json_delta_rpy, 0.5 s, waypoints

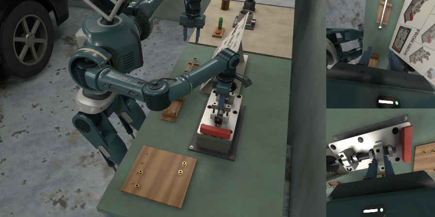R 534 -84 1011, 0 0 -100, 0 -100 0, 19. L 314 254 1082, -1 0 -100, 100 0 -1, 47. Base. Camera 616 -1061 1823, -24 71 -66, 95 32 0

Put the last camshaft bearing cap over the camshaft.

{"right": {"position": {"x": 0.1, "y": 0.1, "z": -24.1}, "grip": 0.09}, "left": {"position": {"x": 0.2, "y": 0.0, "z": -0.1}}, "base": {"forward": -0.2, "left": -0.1, "turn_left": 0.0}}
